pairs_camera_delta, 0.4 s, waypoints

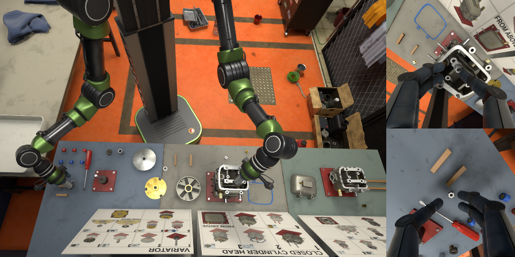R -564 236 997, -4 41 91, -74 -63 25, 25, tips 0 -22 145, 12 20 147, -12 20 147. L 191 182 832, -4 41 91, -80 53 -28, 25, tips 0 24 146, 12 -19 147, -12 -19 146. Base. Camera 1080, 4 -41 -91

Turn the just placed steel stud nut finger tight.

R: position x=+0 y=-1 z=-1 rotation rx=-0.2 ry=-0.1 rz=+0.1 grip=+1 thumb thumb_x=+0 thumb_y=+0 thumb_z=+1 index index_x=+0 index_y=+0 index_z=+0 middle middle_x=+0 middle_y=+0 middle_z=+0 | L: position x=+10 y=-6 z=+5 rotation rx=+0.1 ry=+0.0 rz=-0.1 grip=-16 thumb thumb_x=+0 thumb_y=-7 thumb_z=-1 index index_x=+0 index_y=+0 index_z=+0 middle middle_x=+0 middle_y=+0 middle_z=+0 | base forward=+0 left=+0 turn_left=+0.0
